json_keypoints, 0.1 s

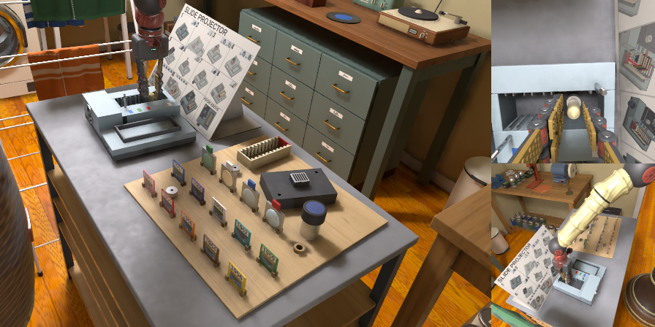R 584 526 79, -1 3 -100, 100 7 -1, 28. Base. Camera 226 -590 671, 44 68 -58, 87 -48 10
{"arm": {"points": [584.7, 522.9, 199.2, 559.9, 524.2, 79.4, 607.4, 527.7, 79.1]}, "base": [0.0, 0.0, 0.000]}

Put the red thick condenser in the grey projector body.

{"arm": {"points": [585.0, 522.8, 210.7, 560.3, 524.1, 90.9, 607.8, 527.6, 90.6]}, "base": [0.1, 0.1, 0.000]}
